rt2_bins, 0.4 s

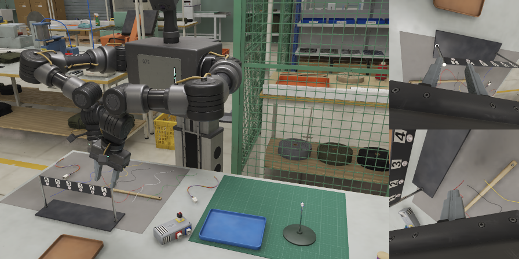R 440 -52 908, 27 23 -93, -43 -84 -33, 0. L 531 99 972, 9 -30 -95, 27 -91 31, 44. Base. Camera 1154 894 1537, -75 -54 -38, -58 82 -3

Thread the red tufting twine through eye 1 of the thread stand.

0 126 143 131 133 104 176 255 128 128 128 128 128 128 152 128 128 128
